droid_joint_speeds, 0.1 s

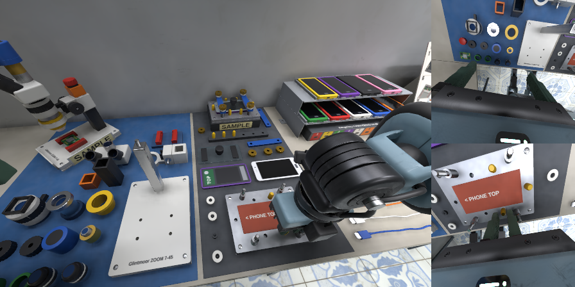R joints 134 46 -100 141 -87 82 -92, 334 -162 47, 1 1 -100, 12 -99 -1, 18. L joints 159 67 -83 126 126 -112 67, 335 300 264, 1 1 -100, 0 -100 -1, 110. Torso joints 320. Base. Camera 222 -2 415, 71 -2 -71, -3 -100 0

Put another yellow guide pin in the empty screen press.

[0.08, -0.11, -0.07, -0.36, 0.07, -0.04, -0.26, 0.83, 0.00, 0.00, 0.00, -0.01, 0.00, 0.00, -0.01, 0.00, -0.002, 0.000, 0.000, 0.00]
